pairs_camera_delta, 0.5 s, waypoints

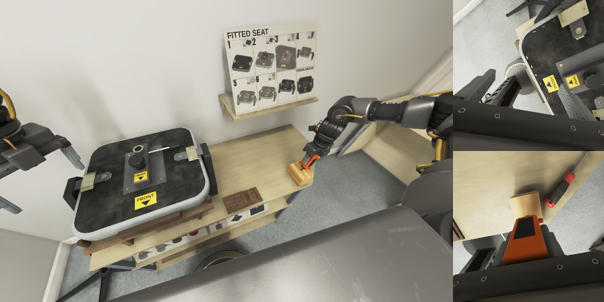R 402 44 735, 0 64 77, 93 -28 24, 42. L -387 71 330, -9 74 66, 34 -60 72, 110. Base. Head -15 50. Camera 752, 0 -64 -77

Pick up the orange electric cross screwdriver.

R: position x=+0 y=-32 z=-38 rotation rx=-0.4 ry=-0.3 rz=+0.4 grip=-10 | L: position x=+0 y=+0 z=+0 rotation rx=+0.1 ry=+0.4 rz=-0.4 | base forward=+0 left=+0 turn_left=+0.0
